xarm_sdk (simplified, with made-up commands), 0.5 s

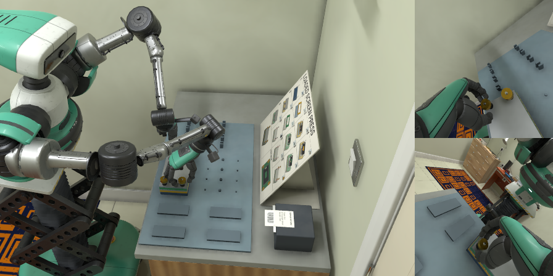R 481 -36 75, -1 0 -100, -95 -31 1, 30, tips 15 24 124, 24 69 125, 6 70 125, -10 40 66, -21 39 59. L 417 151 76, -1 0 -100, 14 -99 0, 30, tips 15 -24 125, 24 -69 125, 6 -69 125, -10 -41 66, -21 -39 60. Base. Camera 680 -966 1080, -9 75 -66, 99 10 -2
right.set_servo_cartesian([481.3, -36.3, 74.9, 179.6, 0.3, -71.9])
right.set_gripper_position(265)
right.move_thumb(15.0, 24.3, 124.3)
right.move_index(24.0, 68.9, 124.9)
right.move_middle(6.4, 69.6, 125.0)
right.move_ring(-9.9, 40.1, 66.0)
right.move_little(-21.4, 39.1, 59.5)
left.set_servo_cartesian([417.5, 150.6, 75.7, -179.9, 0.8, 8.0])
left.set_gripper_position(266)
left.move_thumb(15.1, -24.3, 124.5)
left.move_index(23.6, -69.3, 125.2)
left.move_middle(5.9, -69.4, 125.2)
left.move_ring(-9.6, -40.6, 66.5)
left.move_little(-21.4, -38.8, 59.8)
base.move(0.0, 0.0, 0.0)

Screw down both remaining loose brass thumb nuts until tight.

right.set_servo_cartesian([481.4, -37.0, 75.2, 179.6, 0.3, -69.3])
right.set_gripper_position(259)
right.move_thumb(15.0, 24.4, 123.8)
right.move_index(24.0, 68.4, 124.9)
right.move_middle(6.5, 69.6, 124.9)
right.move_ring(-10.0, 40.1, 65.8)
right.move_little(-20.8, 39.2, 58.7)
left.set_servo_cartesian([418.7, 151.6, 79.2, -180.0, 0.7, 10.8])
left.set_gripper_position(263)
left.move_thumb(15.4, -24.9, 124.0)
left.move_index(23.6, -68.5, 125.1)
left.move_middle(6.7, -68.9, 124.7)
left.move_ring(-9.7, -40.7, 66.6)
left.move_little(-21.2, -38.8, 59.8)
base.move(-0.1, -0.1, 0.0)
